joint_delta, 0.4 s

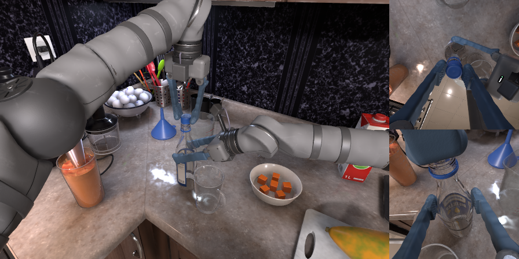R joints 87 56 -93 115 -124 33 -164, 610 -102 135, 58 63 -51, 74 -67 0, 62. L joints 106 -15 -78 34 -142 135 144, 607 -107 259, 6 2 -100, -58 -81 -5, 30. Camera 107 -19 538, 82 -18 -54, -22 -98 0

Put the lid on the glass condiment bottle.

R502500500500503502499491 L494507501511499496506471
